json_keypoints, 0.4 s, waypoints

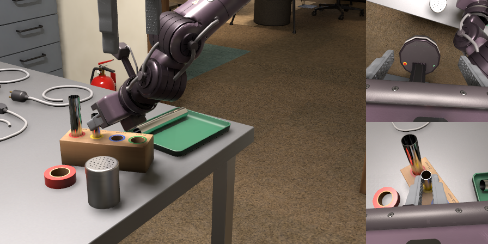R 683 -201 87, 78 -21 -59, -26 -97 0, 15. L 510 -48 311, 0 0 -100, 0 -100 0, 110. Camera 154 575 482, 38 -84 -39, -91 -41 0
{"right": {"points": [589.7, -175.6, 158.0, 687.8, -183.9, 87.2, 678.9, -217.6, 87.3]}, "left": {"points": [510.4, -48.0, 431.5, 510.2, -112.8, 311.4, 510.2, 17.2, 311.6]}}

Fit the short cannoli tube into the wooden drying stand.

{"right": {"points": [589.3, -176.1, 147.9, 685.5, -191.5, 77.1, 680.4, -210.8, 77.2]}, "left": {"points": [510.1, -47.8, 431.5, 510.1, -112.8, 311.5, 510.1, 17.2, 311.5]}}
